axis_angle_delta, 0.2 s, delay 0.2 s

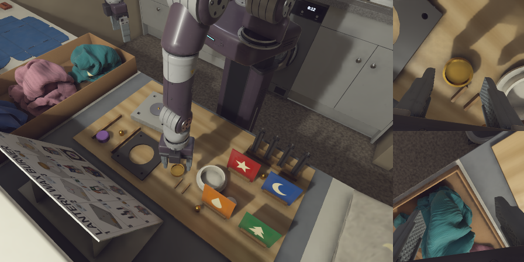R 313 -288 206, 0 0 -100, 0 100 0, 94. L 393 274 61, -1 0 -100, -77 64 1, 62. Base. Camera 595 617 720, -39 -50 -78, -83 56 6

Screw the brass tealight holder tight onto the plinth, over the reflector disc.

right position: 0.0 0.0 0.0; rotation: -0.77 -0.62 0.14 0.1
left position: -0.1 0.0 -1.3
base: 0.0 0.0 0.0
